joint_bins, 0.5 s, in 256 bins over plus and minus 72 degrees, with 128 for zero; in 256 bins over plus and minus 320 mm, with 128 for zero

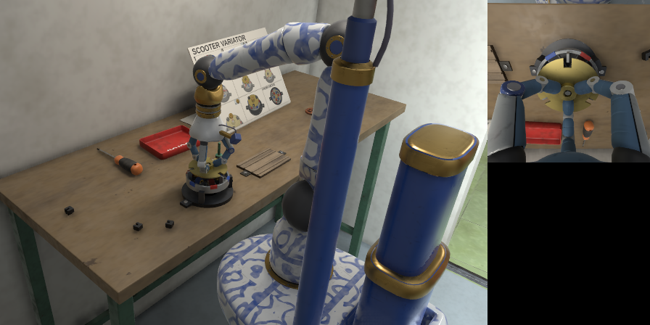R joints -62 -11 -55 124 -11 62 -49, 364 3 80, 0 0 -100, 48 88 0, 23, tips 0 -22 132, 16 8 132, -16 8 132. Torso joints 413. Base. Camera -329 700 667, 55 -67 -50, -75 -66 6

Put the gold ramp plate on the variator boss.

128 131 126 131 130 123 126 15 128 128 128 128 128 128 128 128 128 128 128 128 128
